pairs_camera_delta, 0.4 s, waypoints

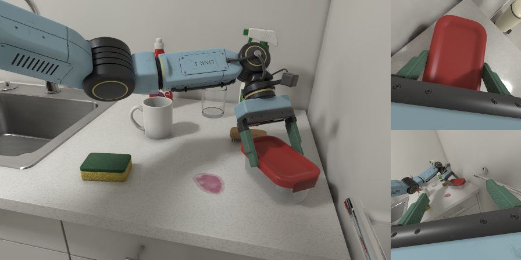R -100 55 33, 58 -29 76, 80 38 -47, 110. L 166 53 596, 22 96 -19, -93 15 -35, 97. Camera 375, 2 -89 -45

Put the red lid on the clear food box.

L: position x=+0 y=+0 z=+0 grip=+10
